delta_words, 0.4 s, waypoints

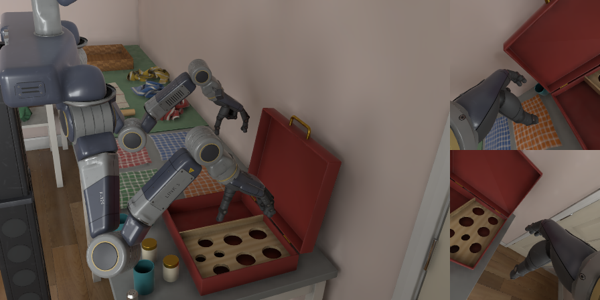R 78 647 902, 0 100 0, 92 0 39, 96, tips 15 -12 123, 21 106 124, 4 106 125, -13 107 122, -28 104 102. L 56 663 1398, 0 100 0, -92 0 -39, 85, tips 15 3 124, 24 -97 126, 6 -97 125, -10 -40 66, -21 -39 60. Base. Camera 952, 3 47 88, 100 -5 0

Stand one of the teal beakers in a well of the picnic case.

R right 0 tipaway 0 L right 25 down 55 away 38 tipaway 0t500500500i499500500m500500500r500500500l501500500 B500500500
